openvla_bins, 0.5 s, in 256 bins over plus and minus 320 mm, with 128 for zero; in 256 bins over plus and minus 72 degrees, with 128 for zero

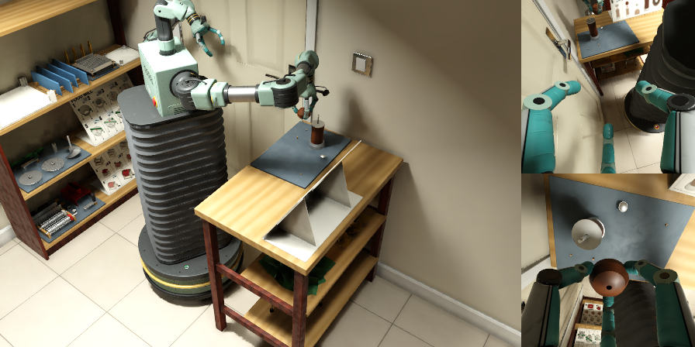R 187 -263 2153, 1 78 63, -83 36 -43, 51, tips 0 -32 146, 29 17 146, -30 17 146. L -226 -592 2389, 55 84 -3, -51 31 -81, 90, tips 0 53 147, 46 -26 147, -46 -26 147. Base. Camera 2183, -2 -77 -63

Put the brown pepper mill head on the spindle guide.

146 121 128 128 123 124 64 128 128 128 128 128 128 128 128 128 128 128 128 128 128 128 161 128 128 128 128 128 128 128 128 128 128 128 128
